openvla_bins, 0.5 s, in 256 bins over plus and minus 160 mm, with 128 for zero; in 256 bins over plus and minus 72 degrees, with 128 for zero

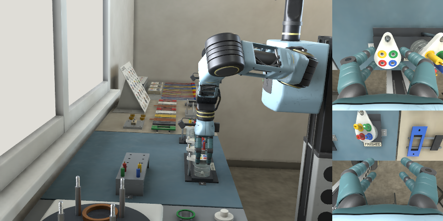R 196 -37 1753, -3 98 22, 2 -22 98, 55, tips 18 -35 131, 19 35 131, -19 36 131, -19 -35 131. L 125 159 1299, -4 97 22, 4 -22 98, 49, tips 19 32 131, 19 -33 131, -19 -32 131, -19 32 131. Base. Camera 1313, 3 -98 -22

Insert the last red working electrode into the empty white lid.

128 128 128 128 128 128 125 128 128 128 128 128 128 128 128 128 128 128 128 125 110 123 128 124 127 125 128 128 128 128 128 128 128 128 128 128 128 128 128 128 128
